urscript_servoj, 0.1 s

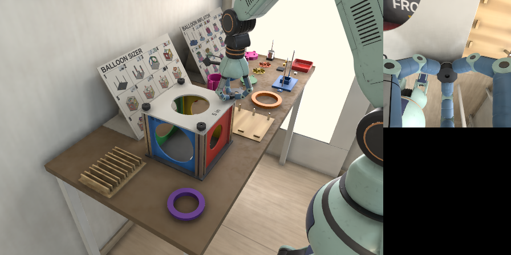R joints 26 22 108 5 43 80, 406 -207 197, 0 0 -100, -35 -94 0, 21, tips 0 -19 132, 17 7 132, -16 10 132. Torso joints 280. Base. Camera 101 562 690, 41 -68 -60, -86 -51 0
servoj([0.4610, 0.3826, 1.8901, 0.0857, 0.7474, 1.4038])
rq_move(217)
set_thumb([0.000, -0.019, 0.132])
set_index([0.017, 0.007, 0.132])
set_middle([-0.016, 0.010, 0.132])
set_torso([0.280])
set_base([0.000, 0.000, 0.0000])

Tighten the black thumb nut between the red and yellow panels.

servoj([0.4604, 0.3826, 1.8902, 0.0848, 0.7473, 1.5010])
rq_move(244)
set_thumb([0.000, -0.012, 0.128])
set_index([0.005, 0.007, 0.125])
set_middle([-0.008, 0.001, 0.126])
set_base([0.000, 0.000, -0.0004])
